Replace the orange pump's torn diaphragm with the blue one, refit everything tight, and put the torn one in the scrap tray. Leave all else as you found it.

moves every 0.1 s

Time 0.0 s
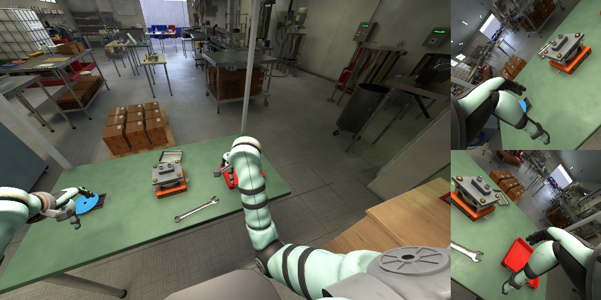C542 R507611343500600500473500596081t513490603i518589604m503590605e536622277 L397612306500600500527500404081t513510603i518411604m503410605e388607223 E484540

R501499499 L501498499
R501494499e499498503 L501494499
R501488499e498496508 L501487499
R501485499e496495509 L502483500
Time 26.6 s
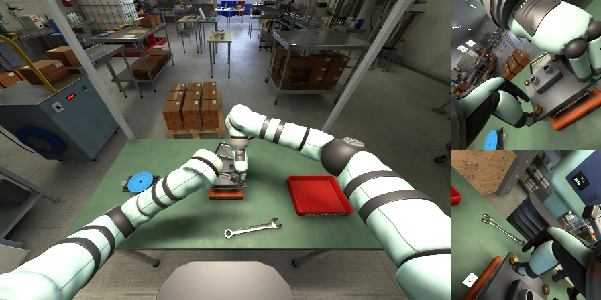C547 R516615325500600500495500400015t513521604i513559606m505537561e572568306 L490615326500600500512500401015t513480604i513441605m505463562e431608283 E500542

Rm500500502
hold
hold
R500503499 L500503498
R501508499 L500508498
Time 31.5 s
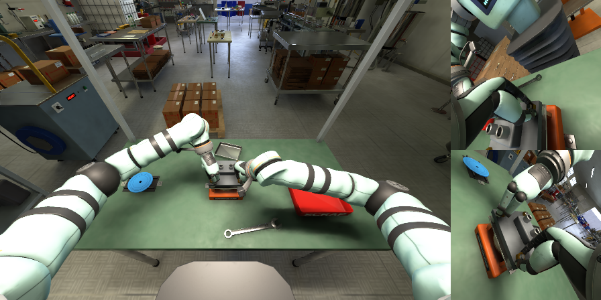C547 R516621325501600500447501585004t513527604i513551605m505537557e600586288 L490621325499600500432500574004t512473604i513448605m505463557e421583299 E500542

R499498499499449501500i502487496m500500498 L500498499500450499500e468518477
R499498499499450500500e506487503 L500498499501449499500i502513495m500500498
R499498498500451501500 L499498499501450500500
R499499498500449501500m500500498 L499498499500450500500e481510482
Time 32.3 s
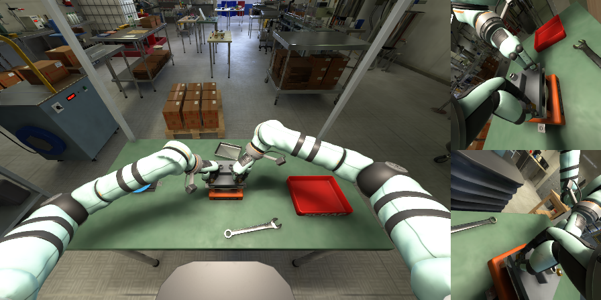C547 R516621325499600499414499448004t513527604i513551605m506537553e593577297 L490621325499600499426499433005t513473604i513448605m505462553e406594285 E500542

R500499499500448499500 L499499499501449500500e525517503
R500499499500448499500 L499498499500450500500
R500499498501453499500 L499499499500453500500
R500499498501460499500 L499499498501460501500e540521497
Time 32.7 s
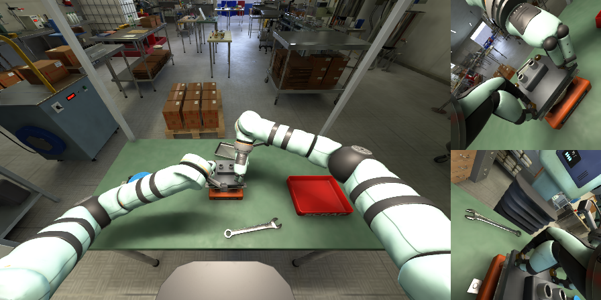C547 R516621325499600499474499404004t514527604i513551605m506537553e576572304 L490621325501600499491499400005t514473604i513448605m505462553e419601286 E500542

R500499498501476499500 L500499498501477501500
R500499498501492499500 L500499499501492501500
L499499499
hold
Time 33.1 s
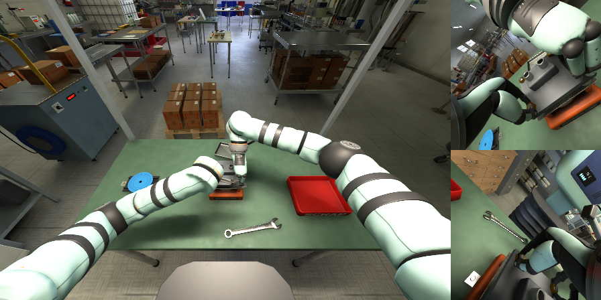C547 R516621325499600500495500400004t514527604i513551605m506537553e572570306 L491621325500600500512500401005t514473604i513448605m505462553e426606285 E500542

R500499499500500499500t500511497i502490497m500501499 Lt500490497i502510497
Rt500504499i501497499m500501500 Lt500497499i501504499
R500499498500501500500t500499500i500501500m500499500 L499499499500502500500t500501500i500499500
R500499499500511500500t500499500m500499501 L499498499500511500500t500501500
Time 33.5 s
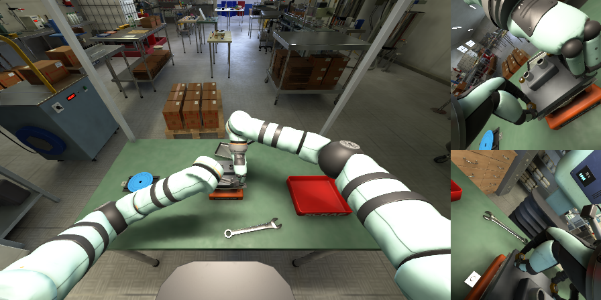C547 R516621325500600499494499400007t514526604i513552605m506537553e572570306 L491621326500600500511500401006t514474604i513447605m505462553e426605285 E500542

R500498499501524500500t500499500i500502500 L499497499500523500500t500502500i500498500
R500497499501537500500t500498500i500502500 L500497499499536499500i500498500
R501498499500546500500t500498500i500503500 L500497499499545499500
R500498498500550500500t500498500e538517482 L501496499500550499500
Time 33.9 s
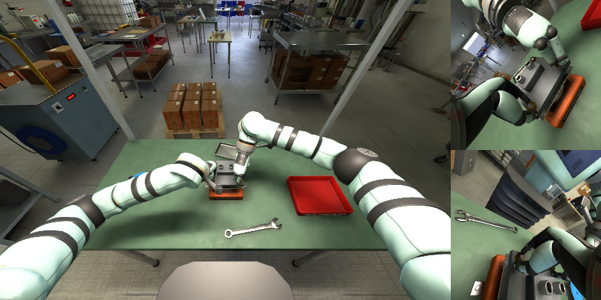C547 R516620325500600500445500417010t514523605i513555605m506537554e583574302 L490621325499600499462499408010t514476604i513445605m505462553e412597286 E500542

R500498498500552500500i500501500 L501497499500552499500
R500498498500552501500m500500502 L501497499500552499500
R500499498501552501500m500500505 L501497499500551499500e494487505
R500499499501552501500t499500500m500500505 L500497499500551498500t500502500m500501504
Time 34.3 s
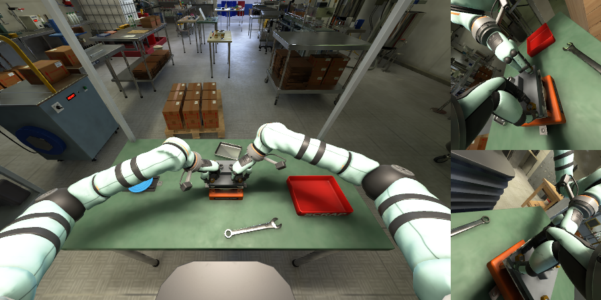C547 R516620325501600500402501481011t514522605i513556605m506536556e599578293 L491620325499600500408499462010t514476604i513445605m505462553e404590287 E500542

R500498500501551501500i499501500m500500505 L500498499500551498500t499502500i500499500m500500505e512492514
R500498500501549501500m500500504e512503490 L500498500500550499500m500500505
R500499500500548501500i500501500m500500502 L500498499500551500500m500501504
R501498501500548500500m500500502 L500499499500551500500m500501503
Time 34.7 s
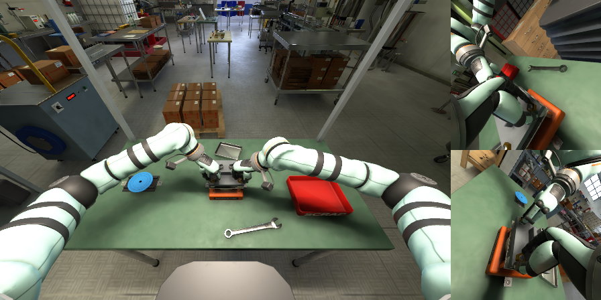C547 R516620325500600500416500554012t513522605i512557605m506536561e605579288 L490620325500600500408500538012t513477604i513443605m506463558e412585294 E500542

R500499500501549500500 L500499499500551500500m500501503
R500499499501551500500 L500498499500551500500m500500502
R500499498501551500500 L500499499500550500500m500500502
R500499499501547500500 L500500499500546500500
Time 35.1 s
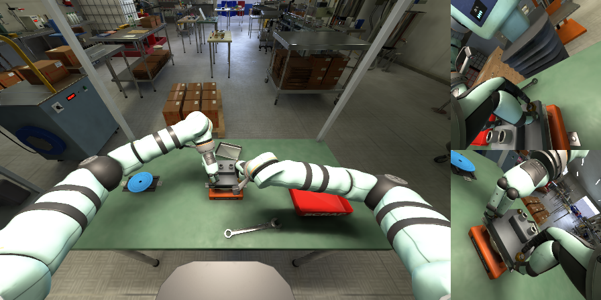C547 R516620325499600499477500597012t513522605i513557605m506536562e596585292 L490621326501600500462500592011t513478604i513443605m506464561e427578303 E500542

R499500499501540499500 L500499498500539500500
R499499499501524499500 L500499498501523501500
L499499498501507501500
R500499498
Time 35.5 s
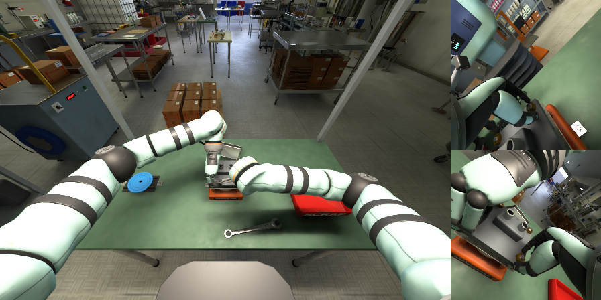C547 R516621325499600501515499599012t513522605i513557605m506536562e587588294 L490621325500600500498500600011t513478604i513443605m506464562e435574306 E500542

R500499498500500499500
R500499499
hold
hold
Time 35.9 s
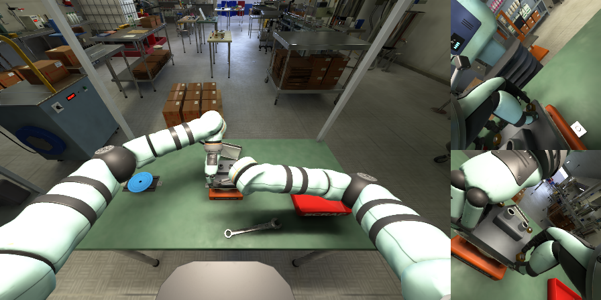C547 R516621325500600501515499599012t513522605i513557605m506536562e587588294 L490621325500600500498500600011t513478604i513443605m506464562e435574306 E500542

hold
Rt500505500i500496500 Lt500496500i500503500
L500498499
Rt500505500i500495500 Lt500496500i500503500
Rt500501500i500499500 Lt500496500i500503500
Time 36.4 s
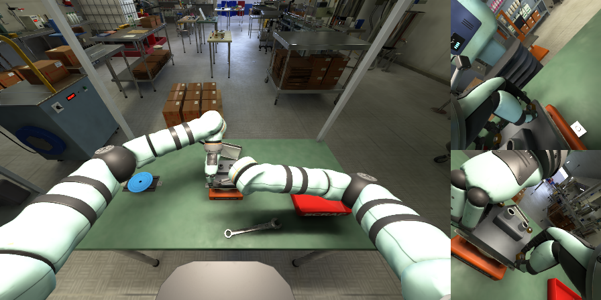C547 R516621325500600501515499599006t513526605i513554606m506536562e587588294 L490621325500600500498500600007t513474604i513446605m506464562e435574306 E500542

Rt501506498i501494498m500500499 Lt500501500i500503500
R500498499500498500500t501512496i502489496m500500498 L500499498500498500500t499500500i500501500
R500498499500489500500t501515495i502486495m500500497 L500498499500489500500t500494498i500505498m500500499
R499498499500477500500 L500498499500477500500t501487496i501510497m500500498
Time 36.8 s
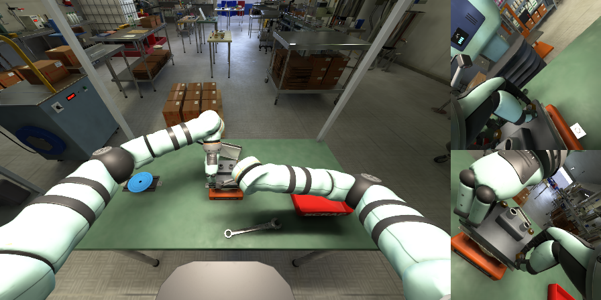C547 R516621325500600500503500600004t513527604i513552605m506536560e589588294 L490621325500600500485500599005t513474604i513448605m506464562e434574306 E500542

R499498499499464500500m500500497 L500499499500465500500t501485495i502514495m500500497e477517490
R500498500499454500500t501514495 L500499499500455500500m500500497
R500498500500450500500m500500497 L500498499500451500500m500500497
R499498499500449500500 L500498499500450500500t502486496m500500497
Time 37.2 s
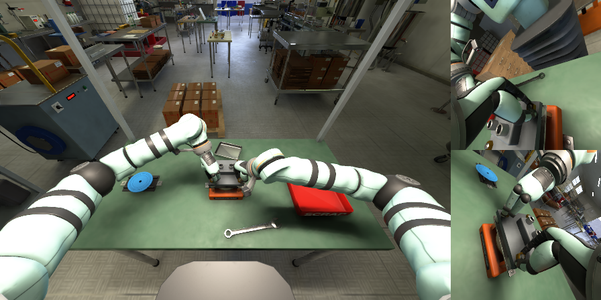C547 R516621325501600500438501578004t513527604i513552605m506536557e601582289 L490620325499600500426499567004t512473604i513449605m506464558e421581300 E500542

R499498499500451500500 L500499499500450499500
R499498499499452501500m500500497e505489501 L500498499500449499500m500500497e470515477
R499498498499451501500 L500498499500449500500
R499499498500450501500 L500499499500450500500
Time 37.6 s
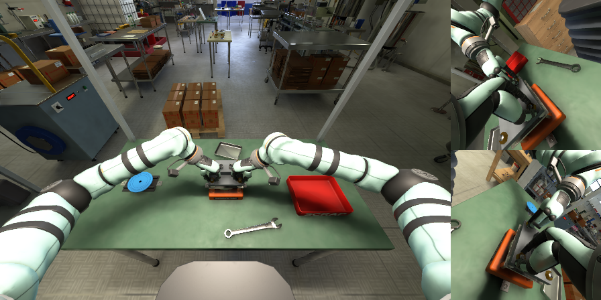C547 R516620325500600500401500515004t513527604i513551605m506536554e605577290 L491620325499600500400499495004t513473604i513449605m506464555e407587291 E500542

R499499498500449500500 L499499500501450500500m500499498e488508486
R499499498500448500500m500501499 L499499500501449500500
R499499498499447500500 L499499500500449500500e506513495
R500499499499447499500 L499499500500449500500
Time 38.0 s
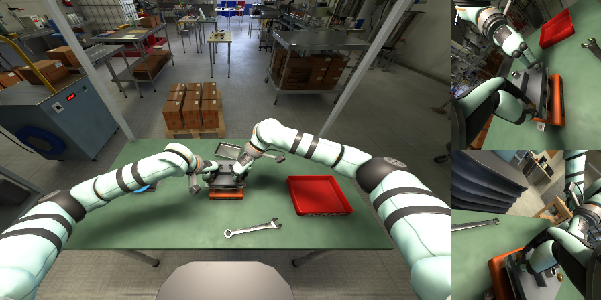C547 R516621325499600499419499441005t513527604i513551605m506537553e593575297 L490621325499600499432499426005t513473604i513448605m506463553e405591286 E500542

R500499499500447499500 L499499500501449500500
R500499498501448499500 L499499499501449500500
R500499498501452499500 L499499499501453500500e538520504
R500499498500459499500 L499500498501461500500
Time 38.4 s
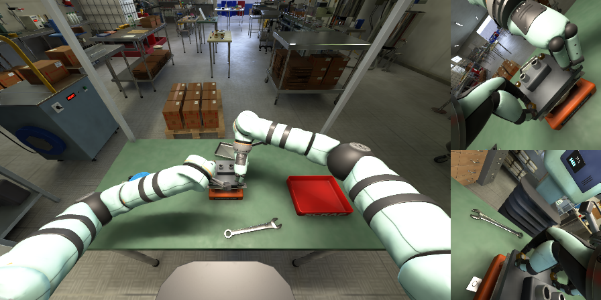C547 R516621325499600499480499402005t513527604i513551605m506537553e577571304 L490620325500600500499500400005t514473604i513449605m506463553e418598288 E500542

R500499498500475499500 L499499498501477501500
L500499499500492501500
hold
R500499498501499499500
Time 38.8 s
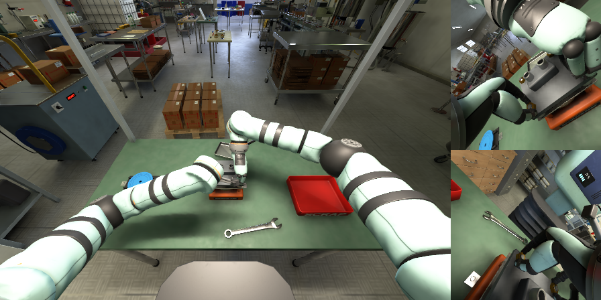C547 R516621325499600499494499400005t513527604i513551605m506537553e572569306 L491620325500600500512500401005t514473604i513449605m506463553e424602288 E500542

Rt500511497i502491497 Lt500489497i502510497
Rt500504499i501497499 Lt500496499i501503499
R500499498500501499500t500499500i500501500 L499500499500501500500t500501500i500499500
R500499499500511499500t500499500 L499499499500511500500t500501500
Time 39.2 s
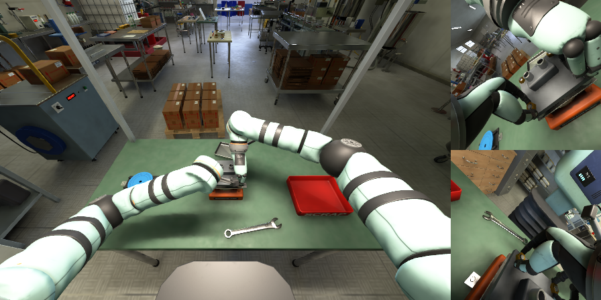C547 R516621325500600499492499400007t513525604i513552605m506537553e572569306 L490621325500600500509500400007t514474605i513447605m506463553e424602288 E500542

R500498499501524500500t500499500i499502500 L500498499500523500500t500502500i499498500
R500498499501537500500t500499500i500502500 L500497499500536500500t500502500i500498500
R500498499500547500500i500502500 L500496499499545500500i500498500
R501498498500551500500 L500496500500550499500
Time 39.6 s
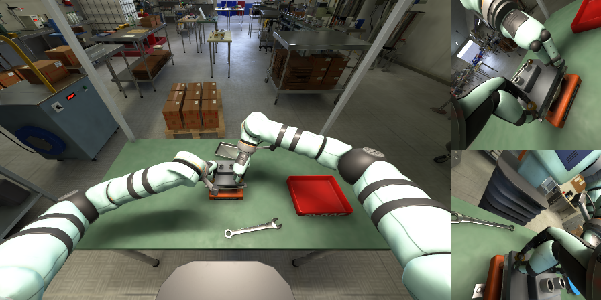C547 R516620325500600500436500423010t513523605i513554605m506537553e584573302 L490620325499600499453499412010t514476605i513445605m506463553e411595288 E500542

R501498498500552500500t501500499 L501497500500551499500
R500498498500552501500i500499500 L501497499500551499500
R500499498501552501500t500499500i499500500m500499503e533506479 L500497498500551498500t500502500m500501503e493487504
R500499499501552500500i500501500 L500498499500551498500m500501506
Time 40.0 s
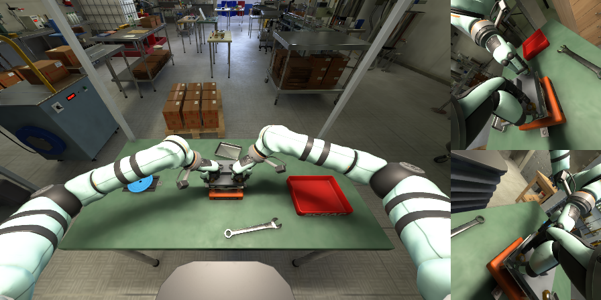C547 R516620325501600500400501492010t513522604i513554605m506537554e600576294 L490620325499600500404499471011t513477605i513444605m506463555e403587288 E500542

R500498500500551500500i500501500m500500502 L500498499499551499500i500499500e514492514
R500498500501549501500m500501503e511503491 L500498499499551500500m500500502
R500499500501547501500i500501500m499500505 L500498499500551499500m500500502
R500499500501547501500m500500502 L500498499500551499500
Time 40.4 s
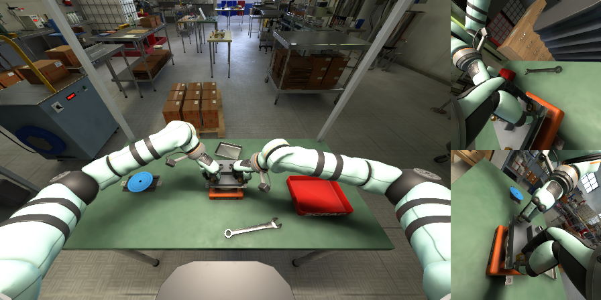C547 R516620325500600499421500561011t513522604i513556605m505537558e606576289 L490620325500600500412500547012t513478605i513444605m506464559e411584295 E500542

R500498500501549500500m500500502 L500498499500551500500t499500500
R500499500501551500500m500500502 L500499499500551500500m499500502
R500499499501551500500 L500499499500550500500
R500499498501548500500i500501501 L500500499500546500500m500500502
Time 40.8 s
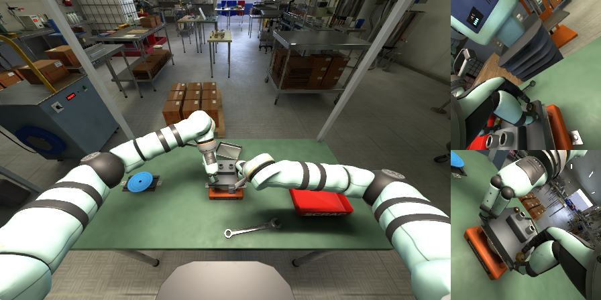C547 R516620325499600500486500599012t513522604i513556605m505536560e596582293 L490620325501600499469501595012t513478605i513443605m505464561e427577304 E500542

R500499498501540499500m500500502 L500500498501539500500
R499499499501523499500 L500499498501523501500m500499501
R499499499500508499500
hold
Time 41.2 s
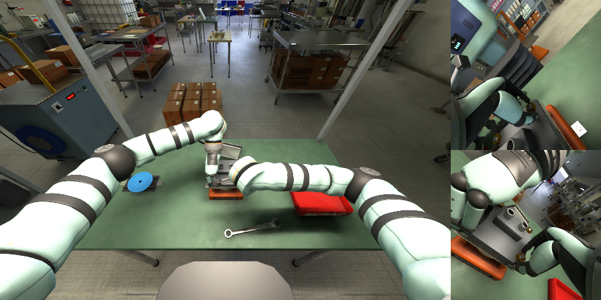C547 R516620325499600500515500599012t513522604i513557606m506536562e587584296 L491620325500600500498500600012t513478605i513443605m505463562e435573306 E500542

L499499498500500500500
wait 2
L500498499
hold
Rt499502500i500496499 Lt500497500
Rt499505500i500494500 Lt500495500i500503501
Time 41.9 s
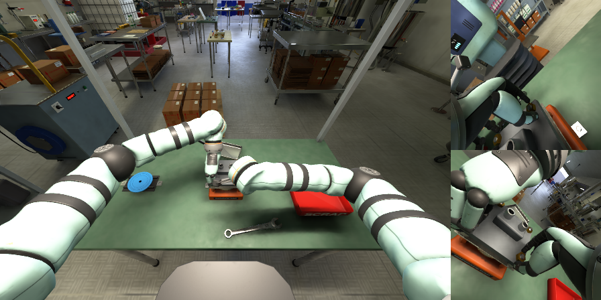C547 R516620325500600500515500599010t513523604i513555605m506536562e587584296 L490620325500600500498500600011t513477605i513443605m505463562e435573306 E500542

Ri500494500 Lt500495500
Rt500504500i500496500 Lt500495500i500504500
Rt500502499i500496498 Lt500498499
Rt501508498i502490497m500500498 L500499499t501494498i501506498m500500499
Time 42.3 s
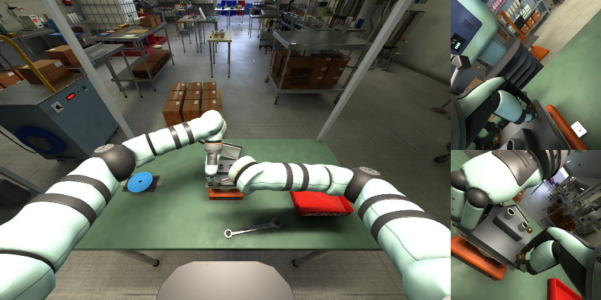C547 R516620325500600500515500599006t513526604i513553605m506536562e587584296 L490620325500600500498500600007t513474605i513447605m505463562e435573306 E500542

R500498498500498500500t502513495i503485494m500500497 L500499499500498500500t501488496i501511496m500500497
R500498499500488500500t502514495 L500498499500489500500t501485495i502514495
R500498499500477500500t501514495i502484494m500500497 L499498499501477500500m500500497
R499498499500464500500i502485495m500500497 L500498499501464500500m500500497
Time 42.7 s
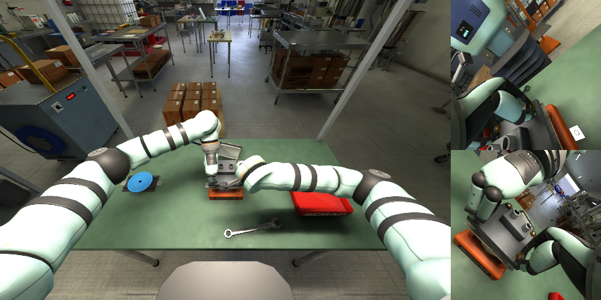C547 R516621325500600500489500599004t513527604i513551605m506537558e591584294 L490621325500600500473500596004t512472604i513448605m505463559e431575305 E500542

R499498499500454500500 L500498499500455500500t502486495
R500498499500450500500m500500497 L500498499500451500500i502514495m500500497e466519482
R500498499500450500500 L500498499500450500500
R500498499499451500500 L500498499500449499500
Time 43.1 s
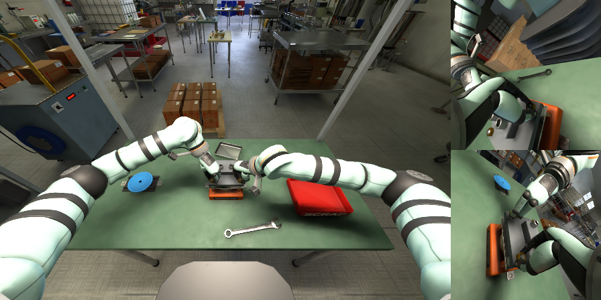C547 R516620325501600500424501565004t513527604i514551605m506537555e604578290 L490621325499600500414499551004t512472604i513448605m505463556e416582298 E500542

R499499498499452500500m500500498 L500498499500449499500m500500498
R499499498499452501500e497493505 L500498499500450500500
R500499498499451501500 L500498499500450500500e481507483
R500499498500449500500t503515495m500501499 L500498500501450500500m500499498
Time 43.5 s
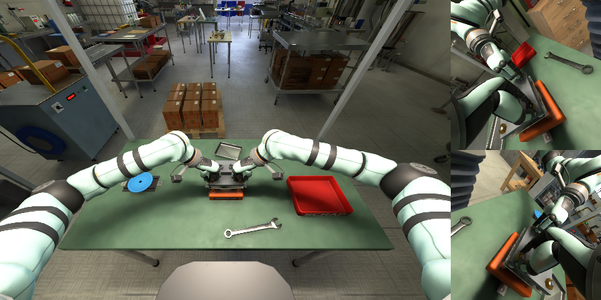C547 R516621325500600500400500497004t512527604i514551605m506537554e604574292 L491621325499600500403499476004t512473604i513448605m505463554e404586290 E500542

R500499498500448500500 L499498500501450500500e496509491
R500499498499448500500 L499498500500449500500
R500499499500447500500 L499499500500449500500
R500499499500447500500 L499499500501449500500e524516506
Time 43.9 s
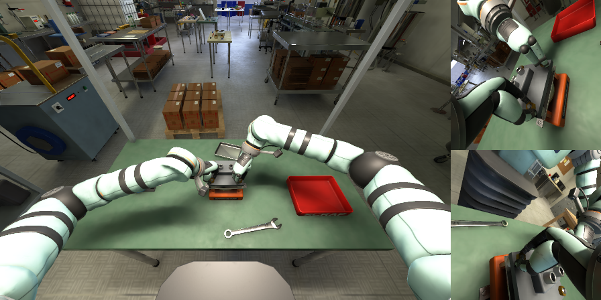C547 R516621325499600500433499426005t513527604i514551605m506538553e590573300 L490621326499600499448499415005t513472604i513448605m505462552e406590288 E500542

R500499499500449499500 L499498499501449500500
R500499499500453499500 L500499499501453500500
R500499498500459499500 L500499499501461501500
R500499498501476499500 L499498499501477501500
